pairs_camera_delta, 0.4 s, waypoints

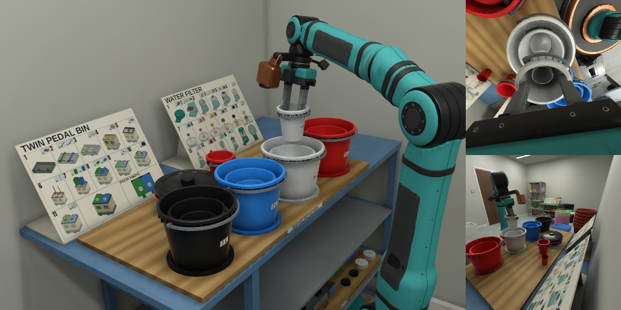R 181 -143 1488, -10 96 27, 57 28 -77, 55. Camera 722, -4 -93 -37

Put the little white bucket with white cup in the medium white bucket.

position x=+2 y=+36 z=+16 rotation rx=+0.0 ry=+0.0 rz=-0.1 grip=+4
